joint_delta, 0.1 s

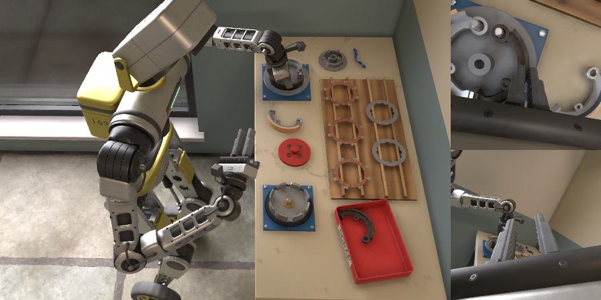R joints -1 23 -24 124 -61 51 -118, 299 15 269, 2 94 33, 75 -23 62, 27. L joints -15 44 15 124 -141 91 31, 356 401 67, 34 11 -94, 31 -95 0, 5. Torso joints 455. Base. Camera 483 -820 1435, -16 54 -82, 97 25 -2

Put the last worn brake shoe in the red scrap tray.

L513514513514521528507495 B500500500
